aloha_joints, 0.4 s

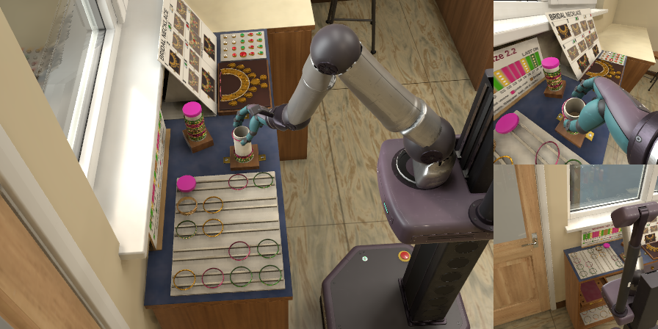R joints 8 42 -24 122 6 -31 64, 510 -253 130, 57 7 -82, 21 -97 7, 55, tips 15 10 125, 23 78 125, 6 83 125, -10 41 61, -21 40 56. Torso joints 767. Base. Camera 451 798 1297, 3 -62 -78, -100 3 -6
[0.136, 0.729, -0.411, 2.128, 0.100, -0.538, 1.111, 0.57, 0.015, 0.010, 0.125, 0.023, 0.078, 0.125, 0.006, 0.083, 0.125, -0.010, 0.041, 0.061, -0.021, 0.040, 0.056, 0.767, 0.000, 0.000, 0.000]

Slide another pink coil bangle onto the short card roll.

[0.172, 0.925, -0.359, 2.076, 0.131, -0.678, 1.143, 0.42, 0.015, 0.014, 0.125, 0.023, 0.079, 0.125, 0.006, 0.080, 0.125, -0.010, 0.041, 0.061, -0.021, 0.040, 0.057, 0.767, 0.000, 0.000, 0.000]
